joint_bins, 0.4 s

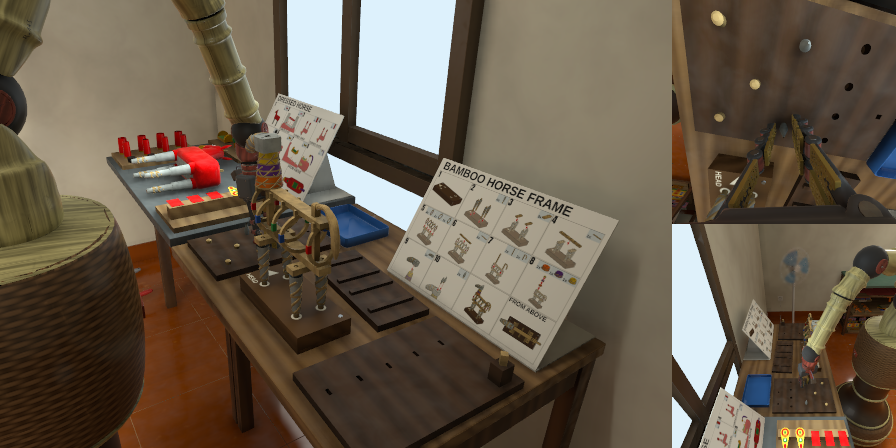R joints -26 31 42 83 -20 27 117, 536 204 763, 4 -15 -99, 95 30 -1, 26. Torso joints 251. Base. Camera 109 -818 1320, 48 77 -42, 86 -52 2

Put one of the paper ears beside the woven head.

128 128 128 128 128 128 128 20 128 128 128 128
